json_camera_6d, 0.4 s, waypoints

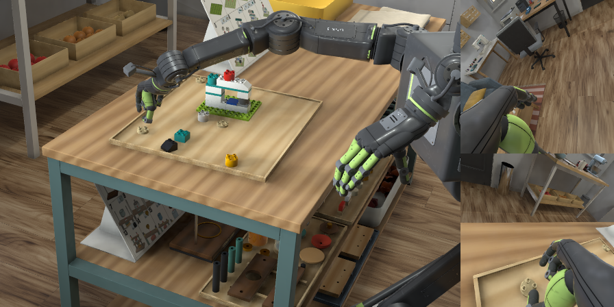R -237 -96 1926, -24 87 43, -35 -49 80, 26, tips 16 19 107, 16 75 108, 6 44 74, -10 40 66, -22 39 60. L 240 45 1214, -4 87 49, 98 -6 19, 96, tips 15 12 123, 21 -106 124, 4 -106 125, -13 -107 122, -28 -104 102. Base. Camera 912, 4 -87 -49
{"right": {"position": [-0.237, -0.096, 1.926], "rotation": [-0.906, -0.038, -0.422, -0.351, -0.489, 0.799], "gripper": 0.026, "thumb": [0.016, 0.019, 0.107], "index": [0.016, 0.075, 0.108], "middle": [0.006, 0.044, 0.074], "ring": [-0.010, 0.040, 0.066], "little": [-0.022, 0.039, 0.060]}, "left": {"position": [0.240, 0.045, 1.214], "rotation": [-0.191, -0.487, 0.852, 0.981, -0.056, 0.188], "gripper": 0.096, "thumb": [0.015, 0.012, 0.123], "index": [0.021, -0.106, 0.124], "middle": [0.004, -0.106, 0.125], "ring": [-0.013, -0.107, 0.122], "little": [-0.028, -0.104, 0.102]}, "base": [0.000, 0.000, 0.000]}

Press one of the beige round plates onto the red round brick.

{"right": {"position": [-0.234, -0.085, 1.929], "rotation": [-0.935, -0.142, -0.325, -0.220, -0.487, 0.845], "gripper": 0.025, "thumb": [0.016, 0.019, 0.107], "index": [0.016, 0.075, 0.108], "middle": [0.006, 0.044, 0.074], "ring": [-0.010, 0.040, 0.067], "little": [-0.021, 0.039, 0.060]}, "left": {"position": [0.240, 0.045, 1.214], "rotation": [-0.191, -0.487, 0.852, 0.981, -0.055, 0.188], "gripper": 0.096, "thumb": [0.015, 0.012, 0.123], "index": [0.021, -0.106, 0.124], "middle": [0.004, -0.106, 0.125], "ring": [-0.013, -0.107, 0.122], "little": [-0.028, -0.104, 0.102]}, "base": [0.000, 0.000, 0.000]}
